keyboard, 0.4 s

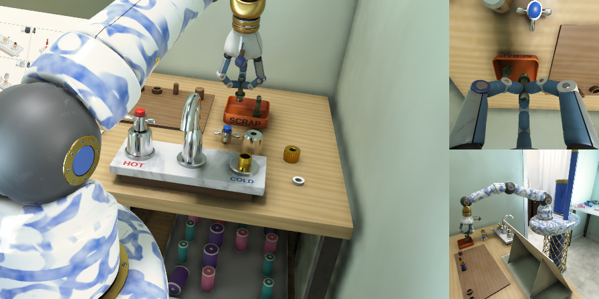R 80 426 994, 5 99 15, -80 -5 59, 6, tips 0 -11 131, 10 5 132, -10 6 132. Base. Camera 1372, 5 52 85, 100 -10 0

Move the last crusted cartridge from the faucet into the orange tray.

> d1 f18 w4 x6
